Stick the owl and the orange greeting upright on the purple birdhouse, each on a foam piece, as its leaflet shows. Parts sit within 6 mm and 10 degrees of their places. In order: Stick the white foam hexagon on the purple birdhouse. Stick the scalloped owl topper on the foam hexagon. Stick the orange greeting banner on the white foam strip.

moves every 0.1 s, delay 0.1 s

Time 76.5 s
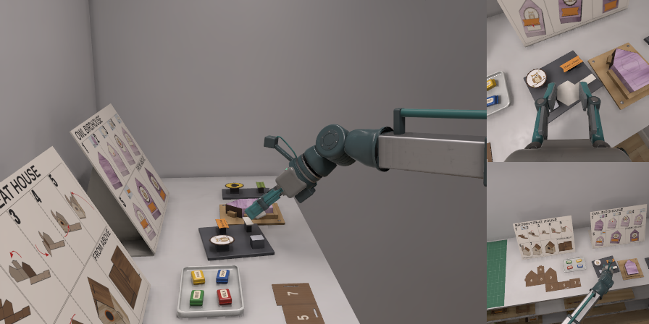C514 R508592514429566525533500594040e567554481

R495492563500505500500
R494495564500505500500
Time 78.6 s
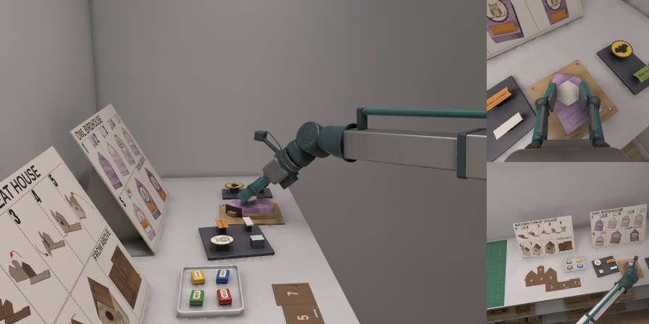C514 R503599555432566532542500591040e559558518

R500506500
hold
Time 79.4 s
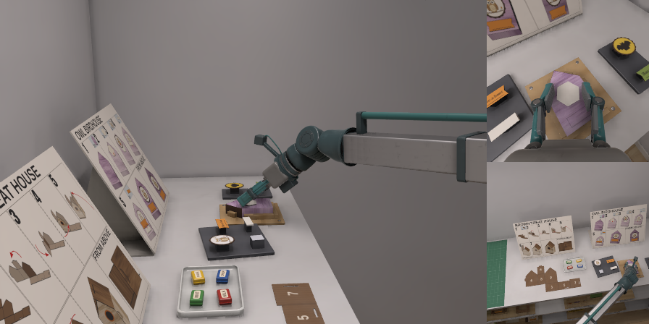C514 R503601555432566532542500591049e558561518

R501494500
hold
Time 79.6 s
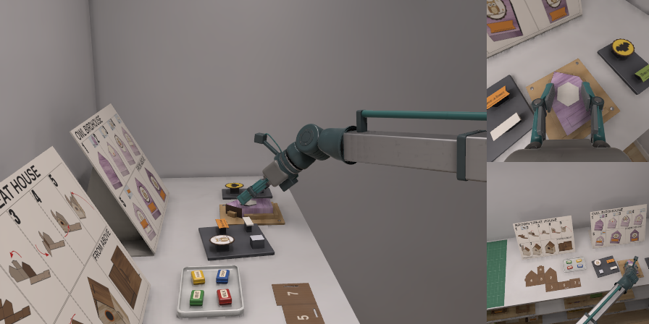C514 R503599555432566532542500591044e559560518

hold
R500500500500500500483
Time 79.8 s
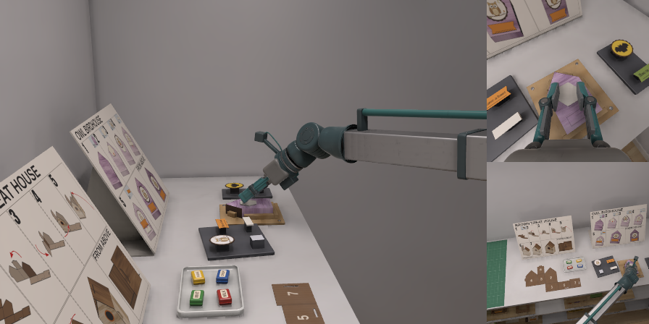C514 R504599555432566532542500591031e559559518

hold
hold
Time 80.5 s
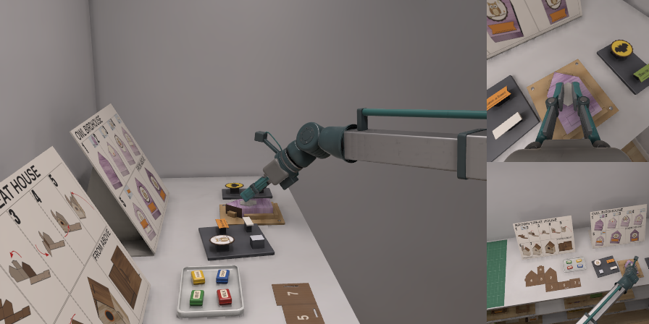C514 R504599555432566532542500591014e559559518

R500506500
hold
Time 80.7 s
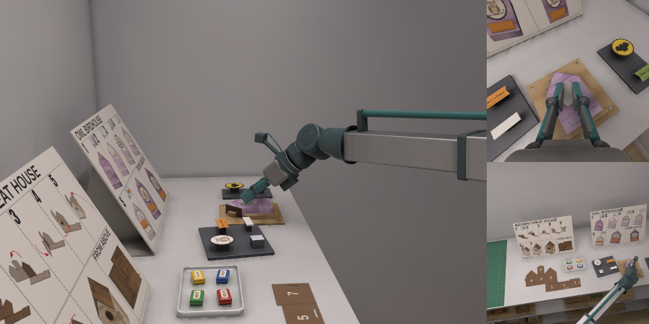C514 R504600555432566532542500591014e559560518

hold
R500497499
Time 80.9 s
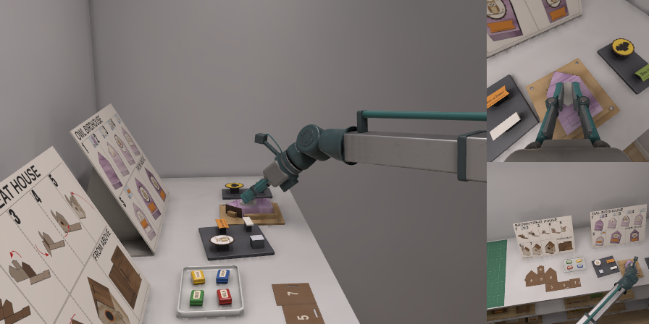C514 R504600555432566532542500591014e559560518

R499491496500499500536
R496482486500497500500
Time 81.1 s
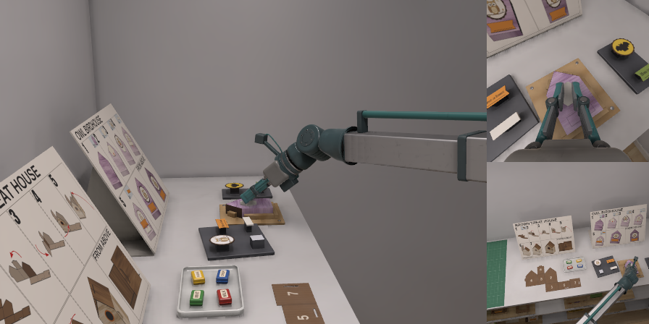C514 R504600555432566532542500591014e559560518

R493476474500496500540
R489477458500494500540
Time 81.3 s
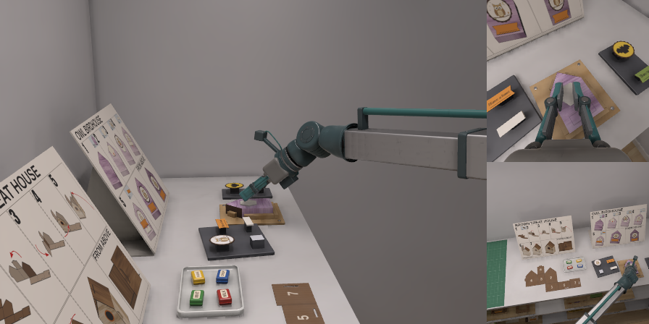C514 R503597553431566531541500591021e559558517

R486481446500493500540
R484487437500491500500
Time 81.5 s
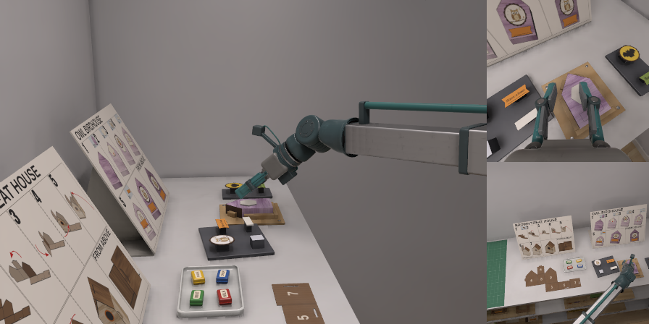C514 R501593546430566529538500592047e558555513

R484492434500491500500
R483495432500490500500
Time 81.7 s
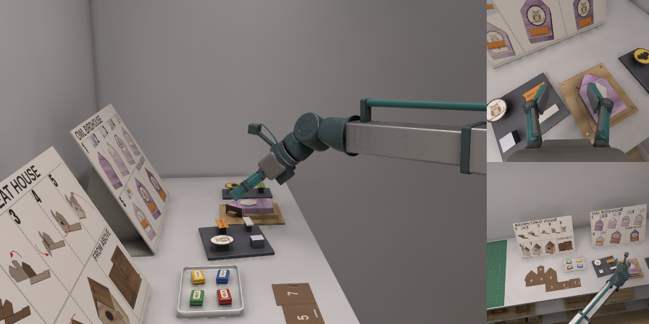C514 R499591536429566525534500594067e557552506

R482498432500490500500
R482500431500490500500
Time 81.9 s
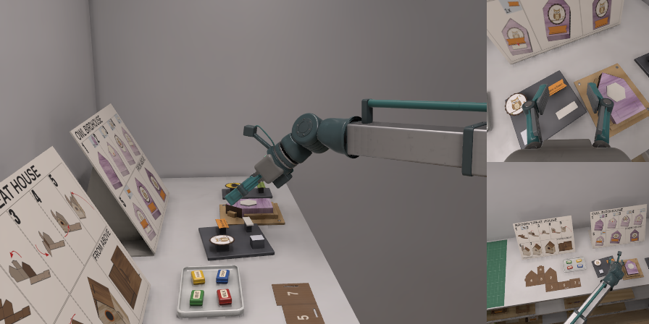C514 R496590525428566522529500596067e556551497

R483502433500490500500
R485505441500491500500
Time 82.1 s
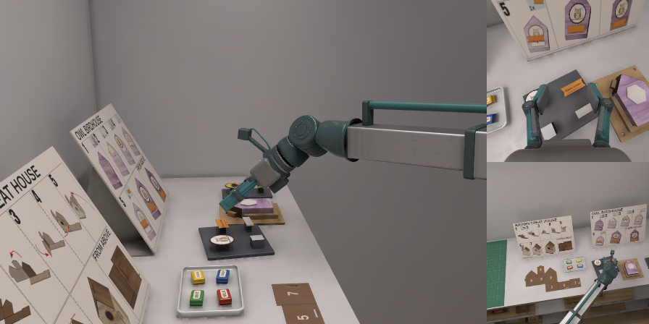C514 R493590514427566518523500597067e554551489

R488507453500493500500
R492510468499494500500
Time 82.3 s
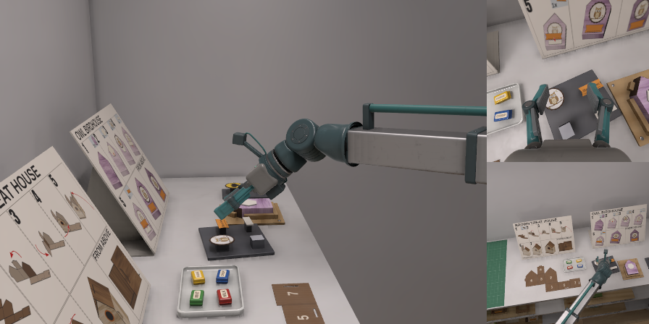C514 R491591504426566514518499598067e553552482

R495511481
R498510490
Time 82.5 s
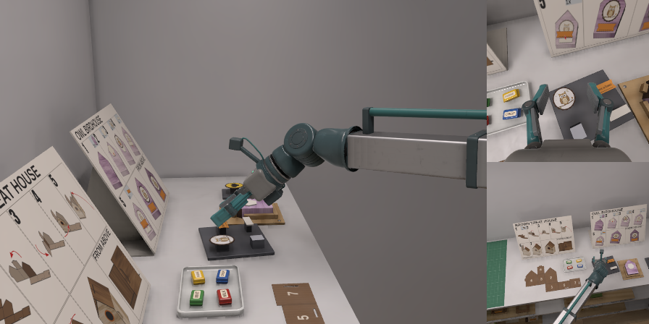C514 R490592499426566512516500599067e552553477

R499507495
R499504498500499500500
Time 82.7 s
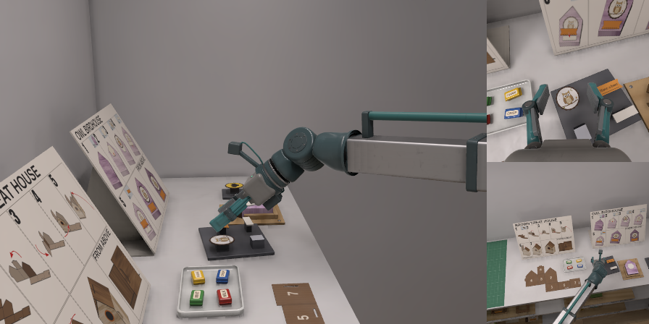C514 R490594498426566511515500599067e552554476

hold
hold
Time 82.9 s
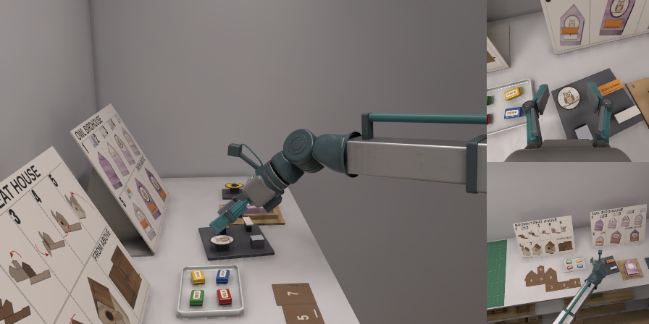C514 R490595497426566511514500599067e551555476

hold
hold
R502507500
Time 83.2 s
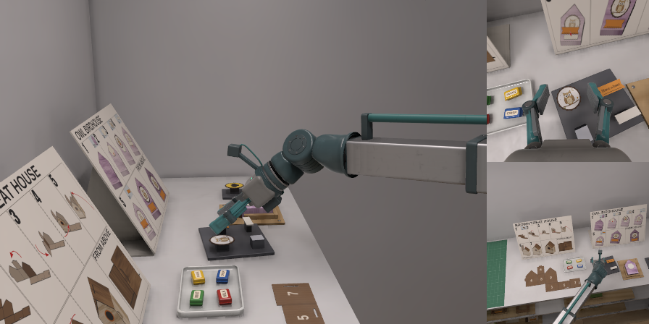C514 R489595497425566510514500599067e551555476

R503514500500499501500
R503518500
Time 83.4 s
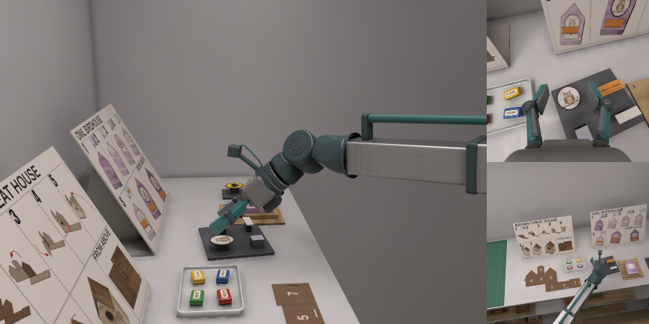C514 R490596497425566510514500599067e551556476

R502518500
R501514500500499500500
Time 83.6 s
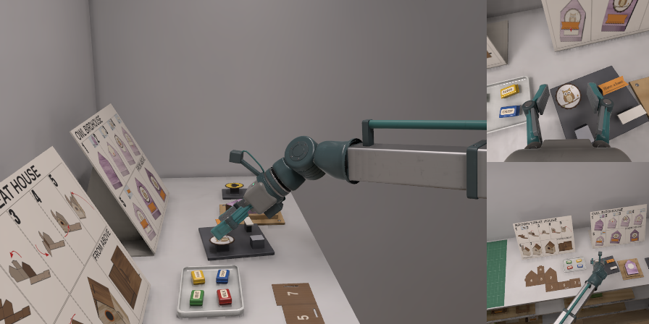C514 R490599497425565510513500599067e552558476

R501510500
hold
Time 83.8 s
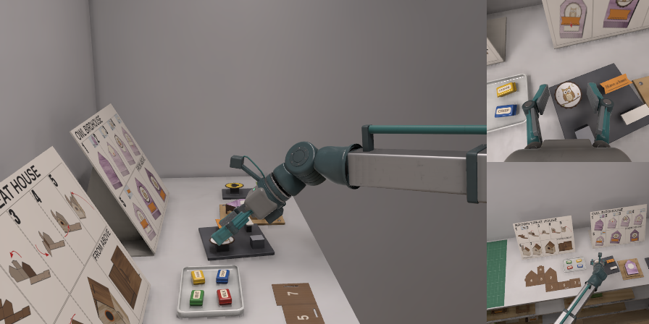C514 R490601497425565509513500599067e552561476

R500503500
hold
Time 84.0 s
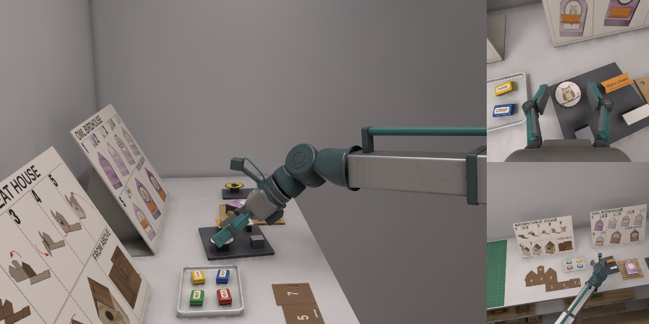C514 R490602497425565509512500599067e553562477

R500501500500500500485
R500500500
hold
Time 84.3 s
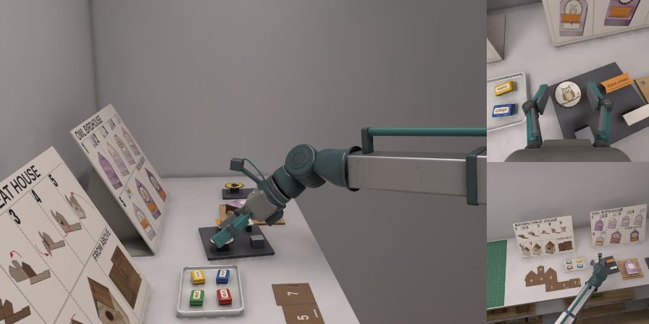C514 R490602497425565509512500599067e552562477

hold
hold
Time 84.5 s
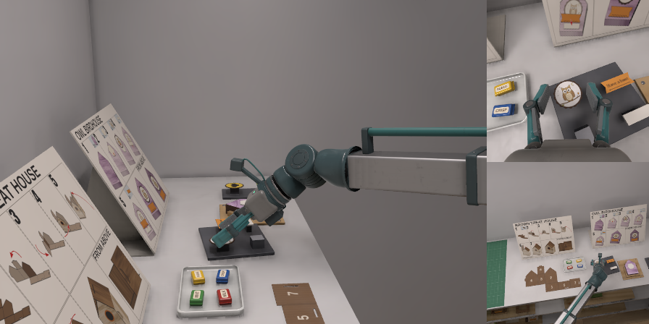C514 R490602497425565509512500599061e552562477

hold
hold
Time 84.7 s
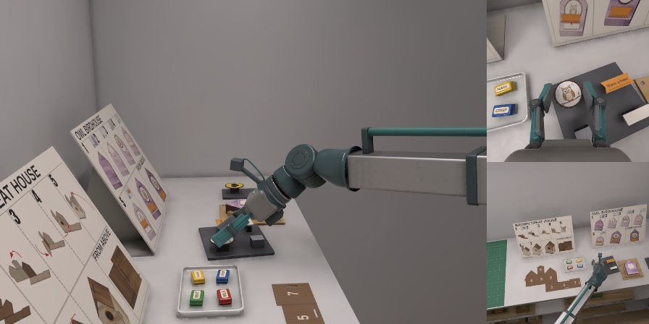C514 R490602497425565509512500599053e552562477

hold
R500494501
R501487504
R503479513500501500500
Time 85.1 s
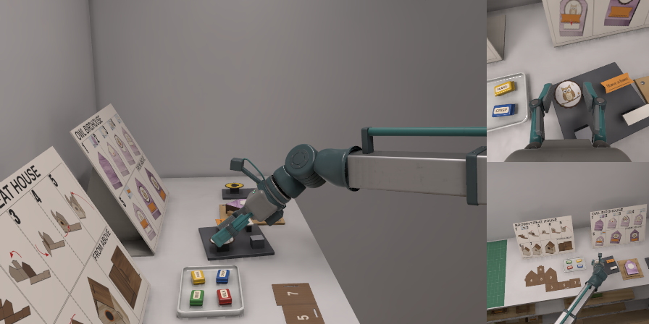C514 R490602497425565509512500599053e552562477

R506474525500502500500
R509475541500503500500
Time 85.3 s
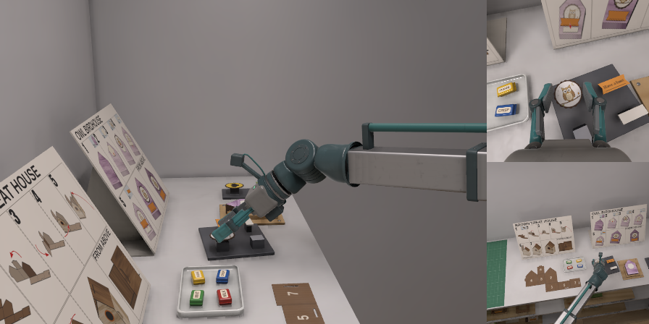C514 R491599499425565509512500599053e553559478

R513479554500504500500
R515484563500504500500
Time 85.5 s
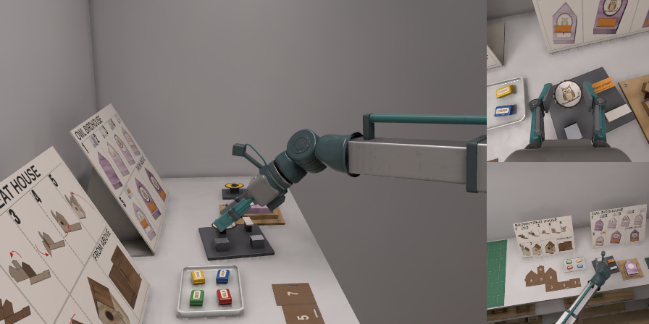C514 R492595504425565511514500599053e553555482

R516488567500504500500
R516492568500504500500
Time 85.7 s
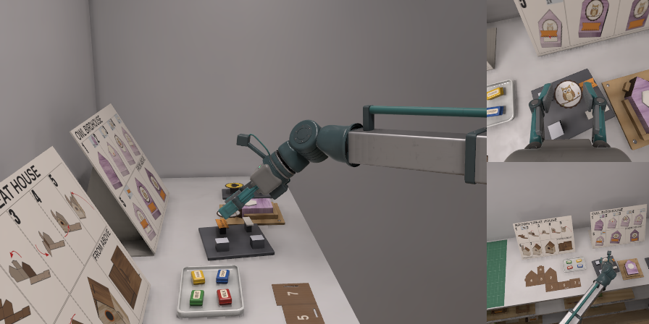C514 R494592514425565512516500599053e555553490

R517494569500505500500
R516496569501505500500
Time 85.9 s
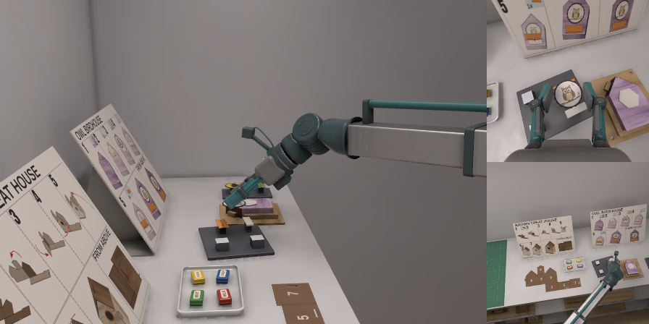C514 R496590525426565514518500598053e556551499

R516499568501505500500
R514502559501504500500
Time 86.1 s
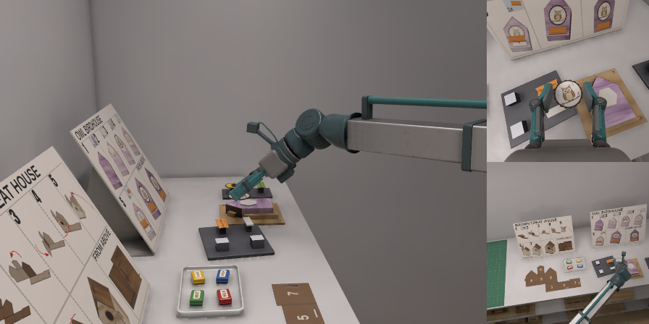C514 R499589536426565516521500598053e558551509

R512505548500504500500
R508508533
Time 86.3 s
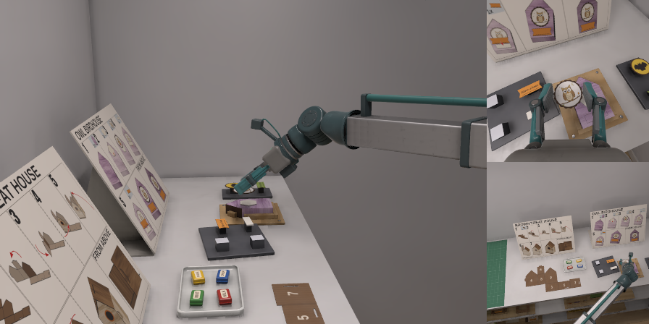C514 R501589546426565518523500597053e559551517

R505509520500502500500
R502509510
